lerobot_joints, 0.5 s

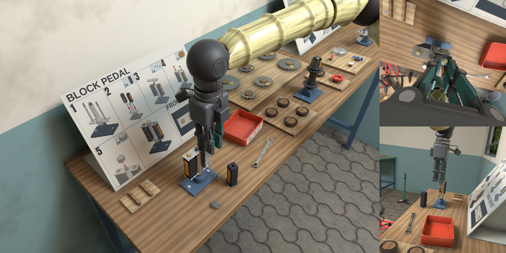R joints 127 45 65 106 115 87 78, 699 -200 149, 0 0 -100, -40 -92 0, 16. Torso joints 486. Camera 525 294 667, 31 -68 -66, -93 -37 -6
{"j1.pos": 126.9, "j2.pos": 45.3, "j3.pos": 65.2, "j4.pos": 105.8, "j5.pos": 115.0, "j6.pos": 86.6, "j7.pos": 77.6, "grip.pos": 15, "t1.pos": 486.1}

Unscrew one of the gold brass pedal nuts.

{"j1.pos": 123.3, "j2.pos": 47.6, "j3.pos": 70.2, "j4.pos": 105.9, "j5.pos": 112.5, "j6.pos": 89.8, "j7.pos": 34.1, "grip.pos": 7, "t1.pos": 485.7}
